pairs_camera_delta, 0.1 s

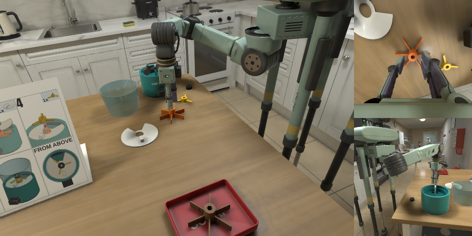R -24 -63 832, 7 82 56, 6 -57 82, 40. Base. Camera 481, -7 -82 -56

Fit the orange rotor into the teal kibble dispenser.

position x=+2 y=+13 z=+9 | base forward=+0 left=+0 turn_left=+0.0
